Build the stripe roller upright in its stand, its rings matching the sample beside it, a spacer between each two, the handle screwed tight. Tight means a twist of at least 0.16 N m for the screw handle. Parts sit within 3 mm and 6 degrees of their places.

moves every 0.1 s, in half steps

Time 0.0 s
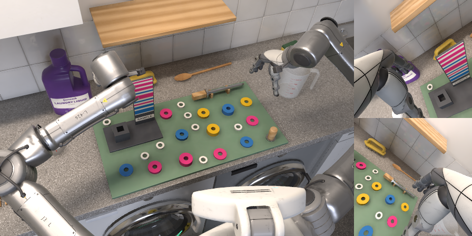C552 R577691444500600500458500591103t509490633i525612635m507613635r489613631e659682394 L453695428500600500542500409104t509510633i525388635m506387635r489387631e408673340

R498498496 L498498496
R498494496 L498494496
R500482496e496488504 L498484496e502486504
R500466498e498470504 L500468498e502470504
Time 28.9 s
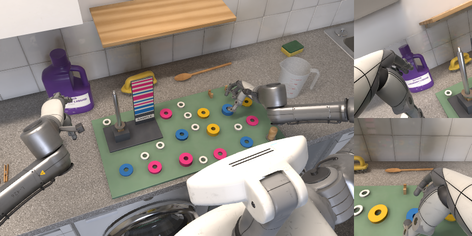C552 R557746470444583500496498600037t513514628i516588628m507547580r489543571e656676398 L423703409512591540534534413104t509510633i525388635m506387635r489387631e386676286

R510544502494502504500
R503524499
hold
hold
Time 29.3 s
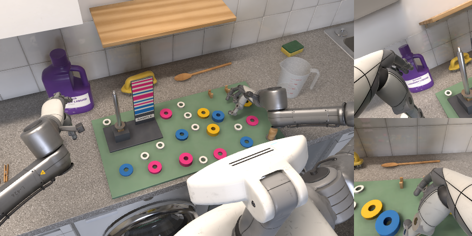C552 R559752471442582498497501600037t513514628i516588628m507547580r489543571e656680398 L423703409512591540534534413104t509510633i525388635m506387635r489387631e386676286

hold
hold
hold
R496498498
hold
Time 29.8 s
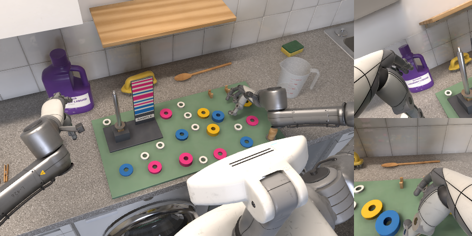C552 R558752471443582498497501600037t513514628i516588628m507547580r489543571e656681398 L423703409512591540534534413104t509510633i525388635m506387635r489387631e386676286

R499498497
hold
hold
R492480489
R478466476
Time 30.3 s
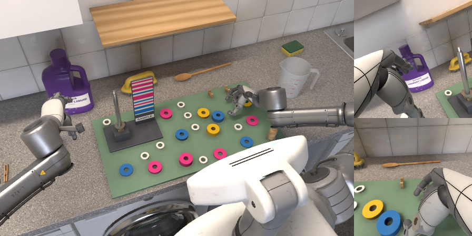C552 R558752471443582498497501600037t513514628i516588628m507547580r489543571e656680398 L423703409512591540534534413104t509510633i525388635m506387635r489387631e386676286

R458468458
R445484448e485510513
R457512460e483524512
R481534480500500500500e486534507
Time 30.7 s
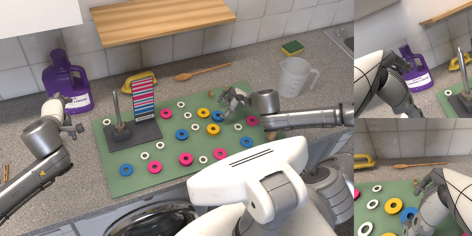C552 R548748462443582498498500600037t513514628i516588628m507547580r489543571e654681400 L423703409512591540535534413104t509510633i525388635m506387635r489387631e386676286

R496528494
hold
hold
R502498496
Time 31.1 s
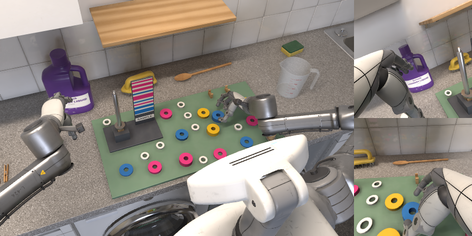C552 R548752462443582498498500600037t513514628i516588628m507547580r489543571e654684400 L423703409512591540534534413104t509510633i525388635m506387635r489387631e386676286

R501500498
R501510498
R499522497
R499526497
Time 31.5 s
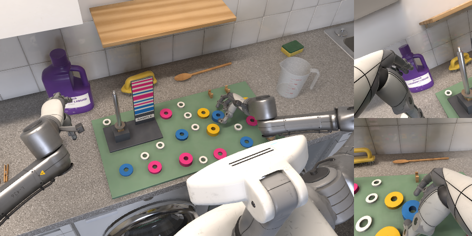C552 R548755462443582498498501600037t513514628i516588628m507547580r489543571e653686399 L423703409512591540534534413104t509510633i525388635m506387635r489387631e386676286

R501522498t500502498i500498498
R501512498t501505495i500495495
R502506496
R501502498i501495498
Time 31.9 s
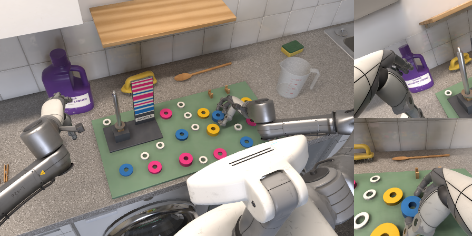C552 R548758462443582498498500600030t514518623i516583624m507547580r489543571e653689399 L423703409512591540534534413104t509510633i525388635m506387635r489387631e386676286

Rt500501499i500495500
R501500498
Rt499500502i500499499
Rt500503502i501497498m500500499r500500499
